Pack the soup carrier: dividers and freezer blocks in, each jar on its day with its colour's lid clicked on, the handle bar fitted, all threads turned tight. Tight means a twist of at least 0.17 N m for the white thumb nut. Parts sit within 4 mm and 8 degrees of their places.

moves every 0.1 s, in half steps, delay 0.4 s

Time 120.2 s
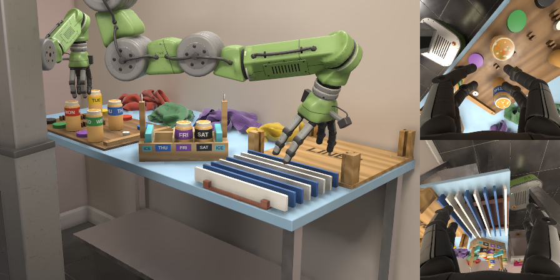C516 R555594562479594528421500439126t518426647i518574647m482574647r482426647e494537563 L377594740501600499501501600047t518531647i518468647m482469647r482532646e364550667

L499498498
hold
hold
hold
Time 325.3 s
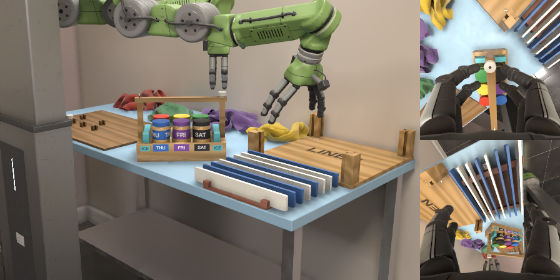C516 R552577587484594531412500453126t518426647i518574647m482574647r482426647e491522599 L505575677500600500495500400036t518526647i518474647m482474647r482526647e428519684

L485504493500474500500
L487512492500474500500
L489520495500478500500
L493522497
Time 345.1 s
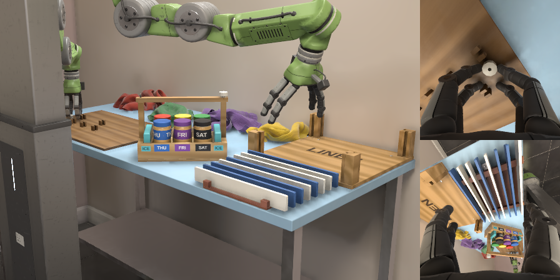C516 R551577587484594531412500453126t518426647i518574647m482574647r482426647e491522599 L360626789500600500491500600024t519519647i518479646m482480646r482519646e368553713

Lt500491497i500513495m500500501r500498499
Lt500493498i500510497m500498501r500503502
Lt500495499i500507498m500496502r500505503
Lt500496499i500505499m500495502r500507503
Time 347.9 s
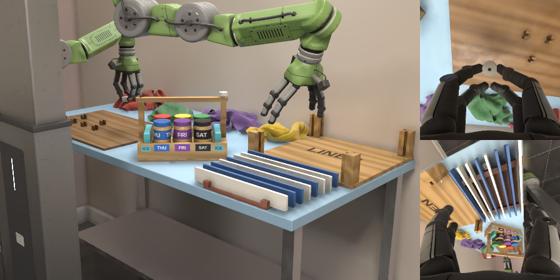C516 R551577587484594531412500453126t518426647i518574647m482574647r482426647e491522599 L425597742500600501417499556021t519517647i518480647m482490644r482509644e371553690

L525452407499462498500e493460497
L516452405499464498500t500498499i500502499m500498500r500502500e490460497
L511454404497464500500e492460499
L508458401497464500500t500496499i500506498m500502500r500498500e496462501
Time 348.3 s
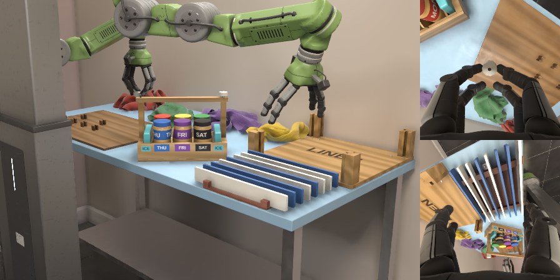C516 R552577587484594531412500453126t518426647i518574647m482574647r482426647e491522599 L436589724500600501405500532022t519518647i518480647m482485646r482514646e371550690

L505464401497464500500t500494498i500510497m500507498r500493498e498470501
L502478406497466500500t500491498i500514496m500510497r500490497e501482502
L500492417497470500500t500493498i500512497m500507498r500493498e506494501
L499502437497476500500t500494498i500509498m500501500r500499500e507502500
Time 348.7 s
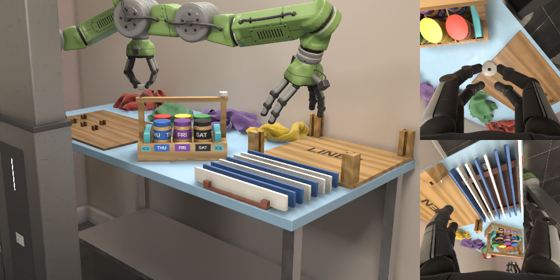C516 R551577587484594531412500453126t518426647i518574647m482574647r482426647e491522599 L441577701500600501400500502022t519518646i518479647m482482646r482517646e369539689

L498508460499484498500t500495498i500506498m500496501r500504501e506504501
L499506481500492500500t500496499i500505498m500495502r500505502
Lt500497499i500504499m500495502r500505502
L497498500497500500500t500498499m500496501r500504501
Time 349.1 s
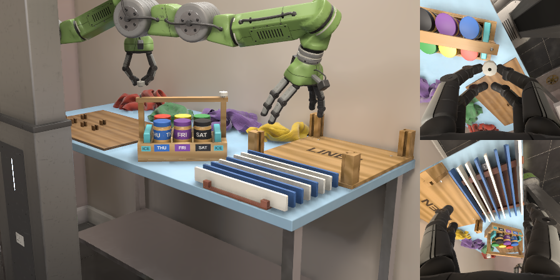C516 R551577587484594531412500453126t518426647i518574647m482574647r482426647e491522599 L442574684500600501402500480020t519517647i518481646m482490644r482509643e369537689

Li500503499r500503501
Lm500498500
L497502500t500498499i500503499m500498500r500502500
L497508502
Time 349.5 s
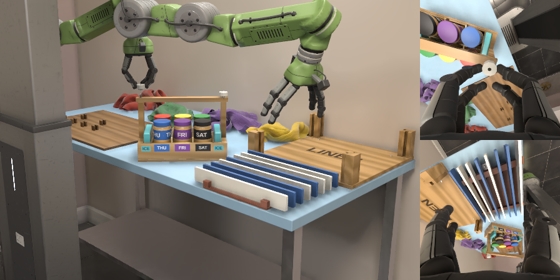C516 R551577587484594531412500453126t518426647i518574647m482574647r482426647e491522599 L442575678500600501404500473021t519517647i518480647m482486645r482513645e370537689

L497516502i500502499r500501500
L497516502t500496499i500506498m500502499r500498499
L497510502t500493498i500510497m500507498r500493498
L497506500t500492497i500512496m500509497r500491497
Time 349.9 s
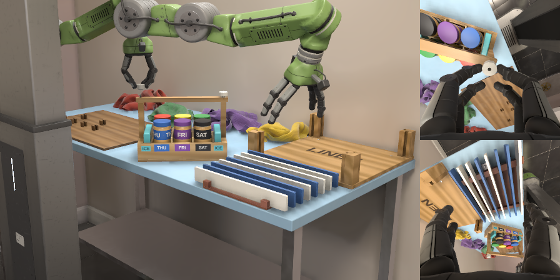C516 R551577587484594531412500453126t518426647i518574647m482574647r482426647e491522599 L442575678500600500404500473022t519518647i518480647m482483646r482516646e370538689

L497506500m500507498r500493498
L497506500t500494498i500509497m500501500r500499500
L497506500t500496499i500507498m500497501r500503501
L496510501t500497499i500505499m500495502r500505502
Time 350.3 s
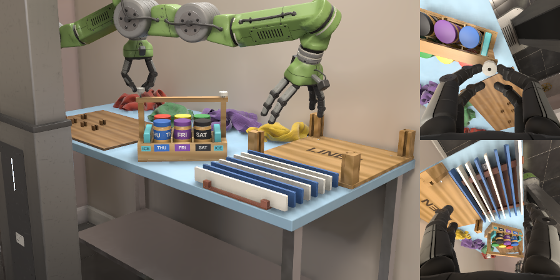C516 R551577587484594531412500453126t518426647i518574647m482574647r482426647e491522599 L442578679500600500404500473021t519517647i518480646m482485645r482514645e370540689

L497510502t500497499i500504499m500495502r500505502
L498504501t500497499i500503499m500496501r500504501
Lt500498499m500497501r500503501
Lm500497501r500503501
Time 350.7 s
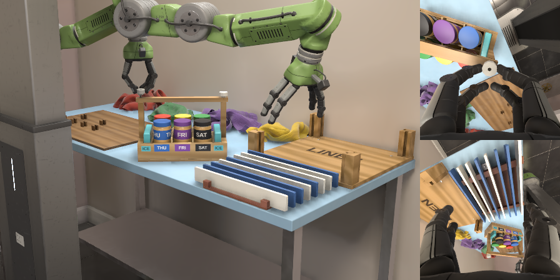C516 R551577587484594531412500453126t518426647i518574647m482574647r482426647e491522599 L442579678500600500404500473021t519517647i518481646m482489644r482510644e369541689

Lt500498500i500502500
Lt500496499i500505499m500501500r500498500
L497500500t500495499i500506498m500503499r500496499
L497502500r500497499
Lt500496499i500504499m500501500r500500499
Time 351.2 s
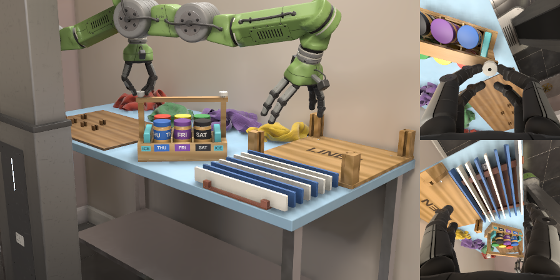C516 R551577587484594531412500453126t518426647i518574647m482574647r482426647e491522599 L442580678500600500404500473022t519518647i518480647m482483646r482516646e369541689

L497502500500504500500t500497499i500503499m500499500r500502500
L500502500500522500500m500498501r500503501
L506502501500544500500t500498499i500503499
L510502500502570499500i500503500m500498501r500502501
L513500498502592499500i500502500
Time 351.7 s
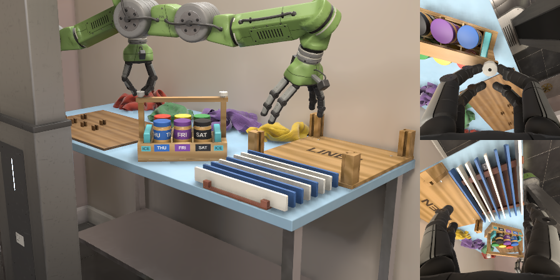C516 R551577587484594531412500453126t518426647i518574647m482574647r482426647e491522599 L442581678500600500404500473021t518518647i518481646m482485645r482513645e369542689

L514500495500602500500m500499500
L513500494500602500500i500503499e509476499
L510500490500602500500t500496499m500501499r500499499e509482499
L509500489500602500500t500495499i500505499m500502499r500497499e510492497
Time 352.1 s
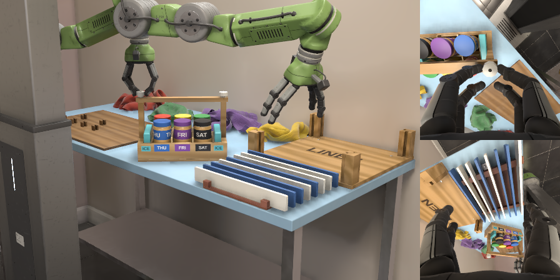C516 R551577587484594531412500453126t518426647i518574647m482574647r482426647e491522599 L444581678500600500403500523022t518518647i518480647m482483646r482516646e371539689

L507500485500602500500t500494499m500503499r500496499e510500497
L504500485499602498500t500493498i500507498m500504499r500496499e506500498
L500500483499602498500t500494498i500505498m500502499r500498499e504500499
L497500482500602500500t500495499i500504499m500499500r500501500e503502498
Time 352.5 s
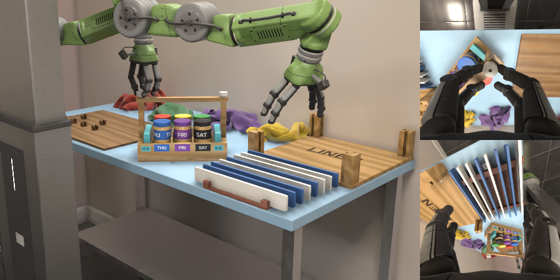C516 R551577587484594531412500453126t518426647i518574647m482574647r482426647e491522599 L447581677500600500438500578022t519519647i518481646m482483646r482516646e373536689

L494500482500602500500t500496499i500502499r500503501e502500499
L493500483500602500500m500497501e497502500
L490500485499602498500t499497499r500503501e493500500
L485500486499602498500i500502500m500498501e491502501
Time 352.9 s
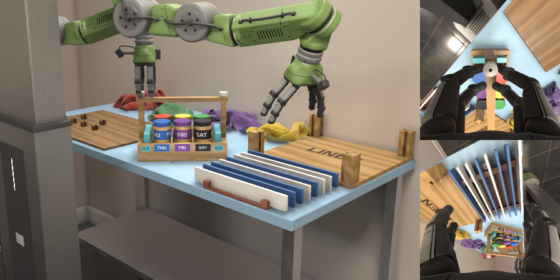C516 R551577587484594531412500453126t518426647i518574647m482574647r482426647e491522599 L448581673500600500519500598021t519518647i518481646m482486645r482512645e374536688

L483500490500602500500i500502500e490504503
L481500494500602500500t500497499i500501500e490504503
L480500497500602500500m500499500r500501500e488500504
L480500499500602500500e486500505
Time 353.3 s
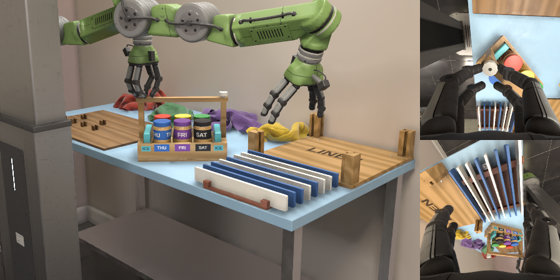C516 R552577587484594531412500453126t518426647i518574647m482574647r482426647e491522599 L447581670500600500576500565022t519518647i518481646m482484646r482515646e374535688

L480500502500602500500m500499500e488502504
L480500507500602500500e488504504
L483500510500604500500e488502504
L485500510500604500500i500503499e490500503
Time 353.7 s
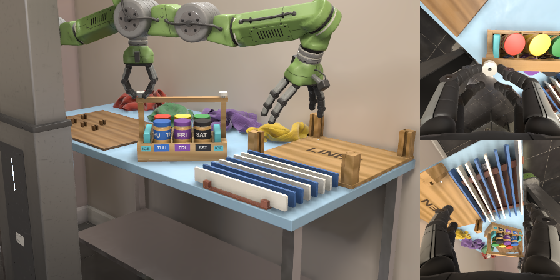C516 R552577587484594531412500453126t518426647i518574647m482574647r482426647e491522599 L443581669500600500600500494022t519518647i518480647m482483646r482516646e371536689

L488500514500602500500m500501500r500499500e491500501
L490500514500602500500e493502500
L494500516500602500500e496498501
L497500517500598500500e497498500
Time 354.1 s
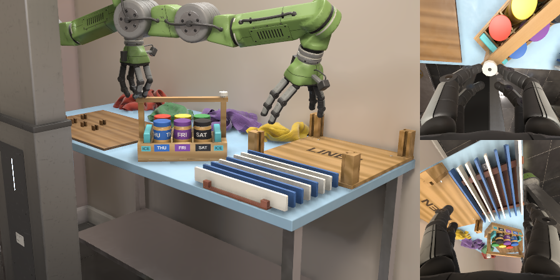C516 R551577587484594531412500453126t518426647i518574647m482574647r482426647e491522599 L440581671500600500559500420022t519518647i518480647m482482646r482517646e367536690

L499500513502582499500e500496500
L500500510502560499500i500502499r500501500e500496500
L499498506500532500500t500499500i500501500r500501500
Lt500501500i500499500m500499500
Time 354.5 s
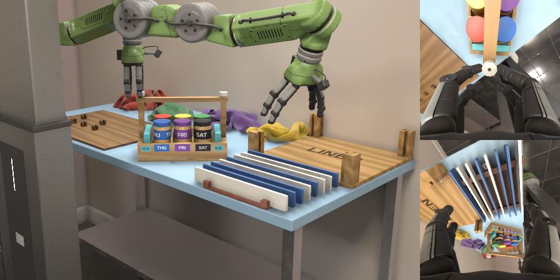C516 R551577587484594531412500453126t518426647i518574647m482574647r482426647e491522599 L439581674500600500497500400022t519518647i518480647m482483646r482516646e365536690

Lt500502500i500499500m500498500r500501500
L497500500t500502500i500498500m500497500r500502500
Lt500503500i500497500m500497500r500503500
Lt500506500i500494500m500494500r500507500
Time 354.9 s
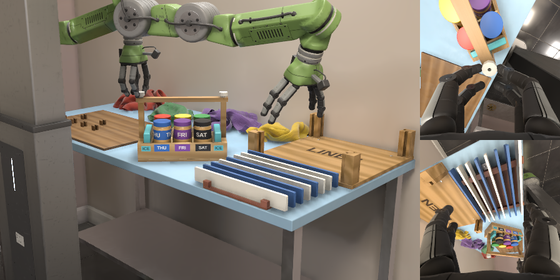C516 R551577587484594531412500453126t518426647i518574647m482574647r482426647e491522599 L439581676500600500461500408023t519518647i518479647m482483646r482516646e365536690

Lt500506500i500495500m500494501r500508501
Li500498500
Lm500497501
L497500500500498500500m500498500
L498498497500478500500
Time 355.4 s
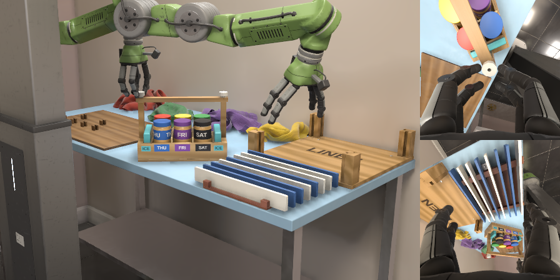C516 R551577587484594531412500453126t518426647i518574647m482574647r482426647e491522599 L439581676500600500462500408033t519523647i518475647m482478646r482521646e365535690

L497496492500454500500
L496496488500428500500
L498498487500408500500
L500500486499398498500
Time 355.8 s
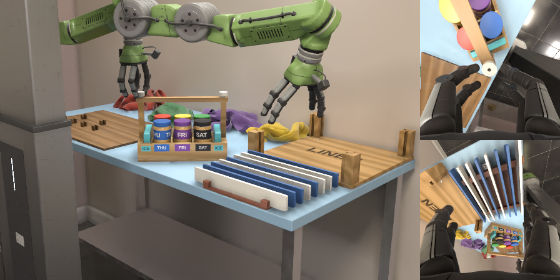C516 R551577587484594531412500453126t518426647i518574647m482574647r482426647e491522599 L439581676500600500462500407037t519526647i518474647m482475647r482525647e365536690

L502500486500396500500
L505500487500396500500e517508496
L508498487500396500500e515498497
L510498490500394500500e515494497
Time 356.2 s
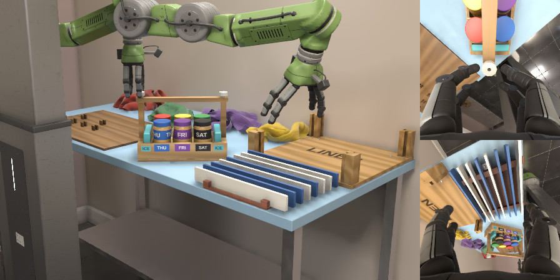C516 R551577587484594531412500453126t518426647i518574647m482574647r482426647e491522599 L439581673500600500512500401037t519526647i518474647m482474647r482526647e366538690

L513500494500394500500e515494497
L512500496499396498500e515496497
L513498501500396497500e514498495
L512498504500396500500e517502496
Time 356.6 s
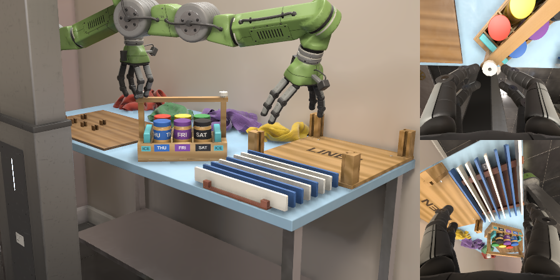C516 R551577587484594531412500453126t518426647i518574647m482574647r482426647e491522599 L441581670500600500584500446037t519526647i518474647m482474647r482526647e370540689

L513500505500396500500e517502496
L511500509500394500500e512500496
L510498510499394498500e509498499
L506498513500396500500e507500500
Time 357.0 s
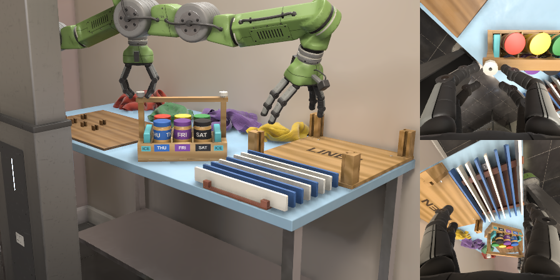C516 R551577587484594531412500453126t518426647i518574647m482574647r482426647e491522599 L444581669500600500599500511037t519526647i518474647m482474647r482526647e372540689

L503500515500396500500e504500499
L500500517500396500500e501502502
L497500517500396500500e498502501
L496498515502396499500e497500502
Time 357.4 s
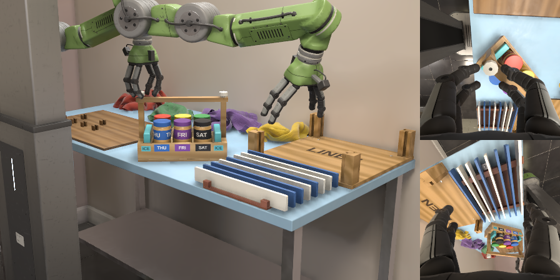C516 R552577587484594531412500453126t518426647i518574647m482574647r482426647e491522599 L447581671500600500562500579037t519526647i518474647m482474647r482526647e375540688

L492498516502396499500e494498502
L488500514500396500500e490500503
L486500512499394498500e490500503
L484498509500394500500e487500502
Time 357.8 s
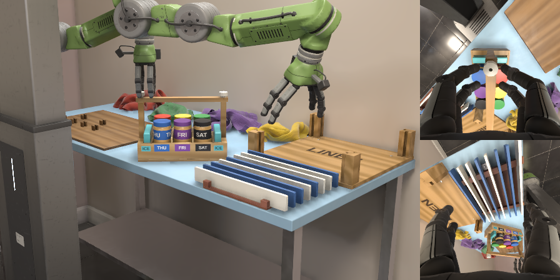C516 R551577587484594531412500453126t518426647i518574647m482574647r482426647e491522599 L448581675500600500479500598036t519526647i518474647m482474647r482526647e375540688

L482500506500396500500e487500502
L482500503500396500500e487502502
L481500501500398500500e487502502
L486498500500418500500
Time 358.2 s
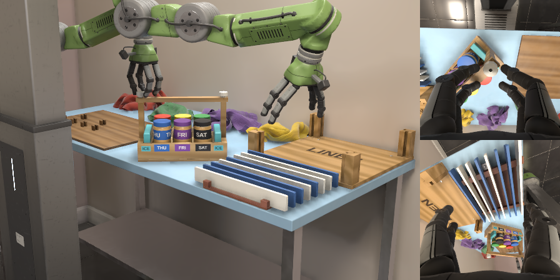C516 R551577587484594531412500453126t518426647i518574647m482574647r482426647e491522599 L446581677500600500422500562036t519526647i518474647m482474647r482526647e373540689

L489498498500440500500
L492500499500468500500
hold
hold
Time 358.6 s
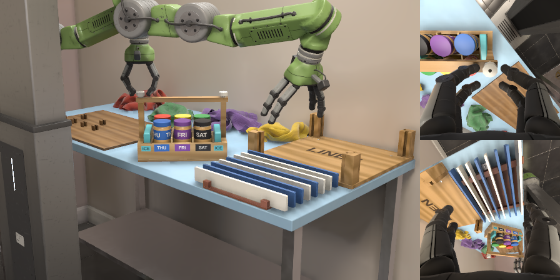C516 R551577587484594531412500453126t518426647i518574647m482574647r482426647e491522599 L443581678500600500401500489036t519526647i518474647m482474647r482526647e370540689

hold
hold
Lt500496500i500503500m500503500r500497500
Lt500494500i500505500m500505500r500495500
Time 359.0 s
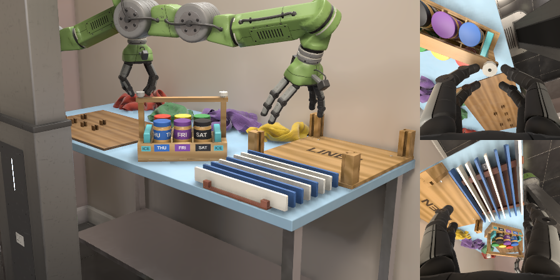C516 R551577587484594531412500453126t518426647i518574647m482574647r482426647e491522599 L442581678500600500407500462036t519526647i518474647m482474647r482526647e369542689

Lt500494500i500505500m500505500r500495500
Lt500495500i500505500m500505500r500495500
Lt500496499i500504499m500504499r500496499
Lt500493497i500510497m500510497r500490497
L497500500500502500500t500489496i500516495m500515495r500485495
L500498500500522500500r500487495
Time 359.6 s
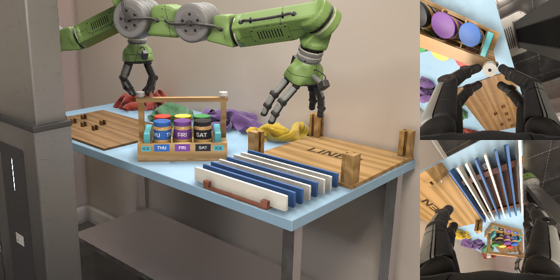C516 R551577587484594531412500453126t518426647i518574647m482574647r482426647e491522599 L442581678500600500407500462026t519520647i518478647m482478647r482521647e369542689

L504498502499546498500i500514495m500507497r500493497
L508498501499572498500t500493498i500510497m500499501r500501501
L512498499500594500500t500495498i500508497m500495502r500505502
L512498496500604500500t500496499i500505499m500494503r500506503e510474497
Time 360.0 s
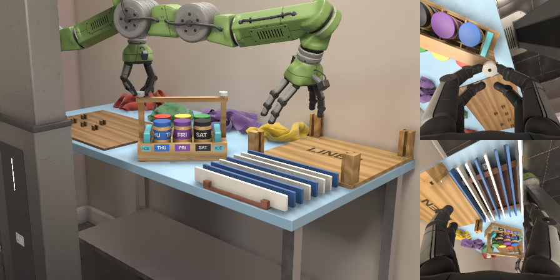C516 R551577587484594531412500453126t518426647i518574647m482574647r482426647e491522599 L442581678500600500406500465020t519517646i518481646m482490643r482510644e369541689

L513498494500606500500t500497499i500504499m500494502r500506502e509474499
L510498490500606500500i500503499m500495501r500505501e510484497
L509498489499606498500t500497499i500502499m500496501r500504501e512496499
L507498485499606498500t500498499m500497501r500503501e510500497
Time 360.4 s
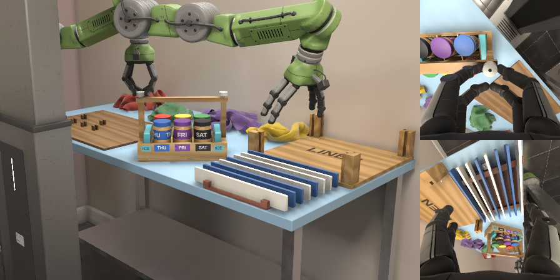C516 R551577587484594531412500453126t518426647i518574647m482574647r482426647e491522599 L444581678500600500403500523021t519518647i518481646m482490644r482509643e371538689

L504498485502606499500e510500497
L500498483502606499500e506498498
L497500482500604500500t500495498i500504499m500501499r500499499e504500499
L496500483500604500500t500494498i500505499m500503499r500497499e502498499
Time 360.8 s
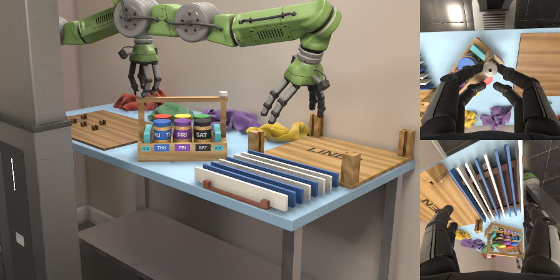C516 R552577587484594531412500453126t518426647i518574647m482574647r482426647e491522599 L447581676500600500448500585022t519519647i518481647m482484645r482515645e373536689

L491498484500606500500t500492497i500506498m500505498r500495498e500498500
L487498485500606500500t500491497i500509497m500506498r500494498e497502500
L485498486500606500500e496502501
L485498489500606500500t500493498i500507498m500502500r500498500e491500501
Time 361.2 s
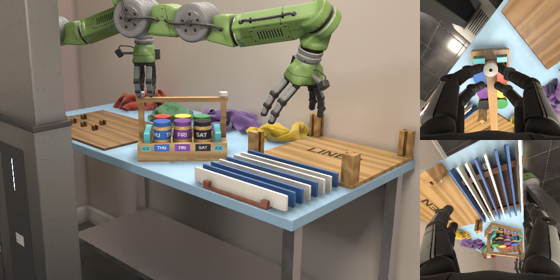C516 R551577587484594531412500453126t518426647i518574647m482574647r482426647e491522599 L448581673500600501515499599022t519520647i518481646m482484646r482516646e374536689

L483498493500606500500i500505499m500499501r500501501e490500503
L479498495500606500500t499495499i500504499m500496502r500504502e488500504
L479498498500606500500t499497499i500504499m500495501r500504501e488502504
L481498501500606500500i500503499r500504501e488502504
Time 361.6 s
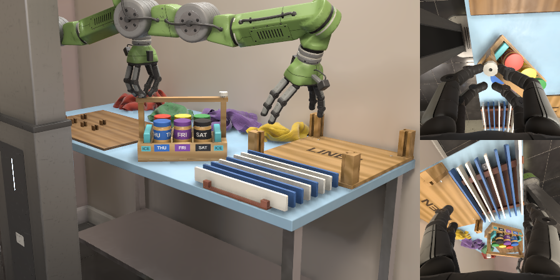C516 R551577587484594531412500453126t518426647i518574647m482574647r482426647e491522599 L446581670500600501581499559021t519519646i518482646m482489644r482510644e373536689

L482500506500604500500t500497499i500502499m500496501r500504501e488500504
L483500510500604500500t500498500e488500504
L484500512500606500500e490500503
L488500514501606502500r500502500e491498501
